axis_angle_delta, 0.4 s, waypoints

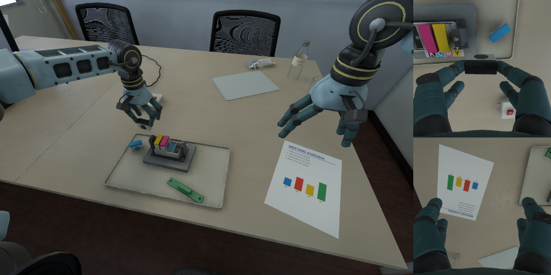R 451 -165 262, 0 0 -100, 0 100 0, 112, tips 19 -66 131, 19 66 131, -19 66 131, -19 -66 131. L 548 322 129, 1 1 -100, 8 100 1, 37, tips 18 25 131, 19 -28 131, -19 -37 131, -19 37 131. Base. Camera 131 16 553, 65 13 -75, 20 -98 0

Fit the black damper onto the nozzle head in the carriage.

right position: 0.0 -0.1 0.1; rotation: 0.29 -0.96 -0.02 0.1
left position: -3.4 -8.6 2.8; rotation: 0.00 0.00 -1.00 52.4; gripper: 2.2; thumb: 0.1 -3.2 -1.3; index: 0.0 5.0 -3.1; middle: 0.0 0.0 0.0; ring: 0.0 0.0 0.0
base: 0.0 0.0 0.0
